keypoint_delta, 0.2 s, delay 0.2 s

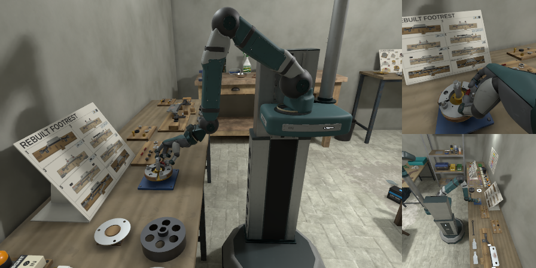R -168 445 779, -44 68 -58, -80 0 60, 14, tips 17 26 107, 18 67 108, 6 45 63. Base. Camera 508, -2 39 92, 100 4 0

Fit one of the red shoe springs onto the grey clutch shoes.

R504503500487498507510498489t500504498i501494497m500500500 B500500500
